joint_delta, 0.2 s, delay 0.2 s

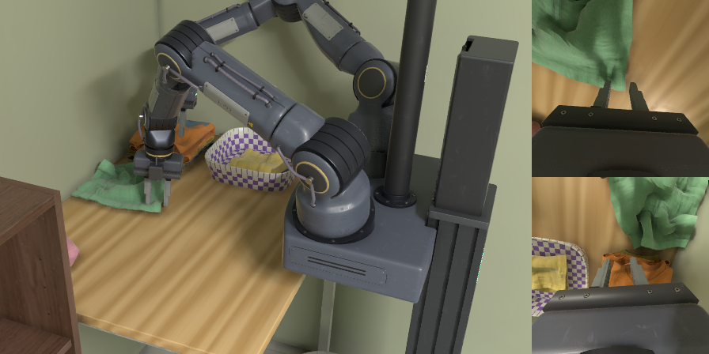R joints 17 59 30 69 -46 63 -82, 601 -186 127, 2 11 -99, 96 27 5, 35. L joints -16 71 5 76 -41 44 -20, 543 5 34, 7 3 -100, -93 -35 -8, 33. Torso joints 552. Base. Camera -210 1222 866, 32 -82 -48, -93 -38 3

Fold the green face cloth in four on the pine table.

L494515488498494482518500 B500500500
